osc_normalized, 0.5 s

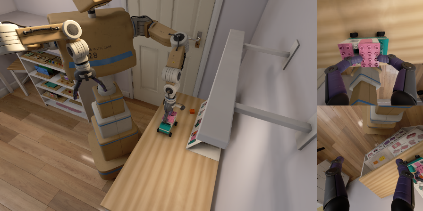R 284 -122 1081, 0 0 -100, 0 100 0, 126, tips 0 -74 146, 0 74 147. L 452 250 887, 0 1 -100, 62 -79 -1, 33, tips 0 24 130, 0 -25 130. Base. Camera 1023 -150 1660, -62 36 -70, 46 89 5

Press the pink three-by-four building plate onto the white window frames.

[-0.005, -0.007, 0.001, 0.000, 0.000, 0.000, -1.00, 0.000, 0.000, 0.000, 0.000, 0.000, 0.000, -0.003, -0.003, -0.098, 0.034, 0.024, 0.002, 0.71, 0.000, 0.000, 0.000, 0.000, 0.006, -0.001, 0.000, 0.000, 0.000]
